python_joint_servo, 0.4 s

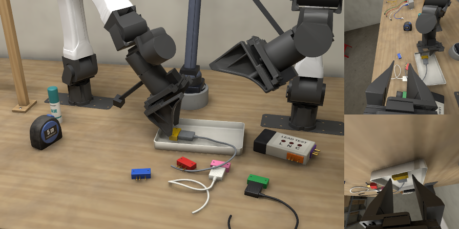R joints 61 -3 134 17 74 -24, 193 0 29, 0 59 -81, -100 1 1, 51. L joints 2 -10 110 67 37 80, 303 130 240, 10 -80 -59, -93 13 -34, 36. Camera 1087 266 554, -85 -25 -47, -27 96 -2
right.servo_j([1.059, -0.053, 2.332, 0.300, 1.283, -0.412])
right.gripper.move(0.051)
left.servo_j([0.033, -0.177, 1.926, 1.175, 0.649, 1.401])
left.gripper.move(0.036)

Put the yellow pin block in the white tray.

right.servo_j([1.047, -0.160, 2.198, 0.493, 1.273, -0.424])
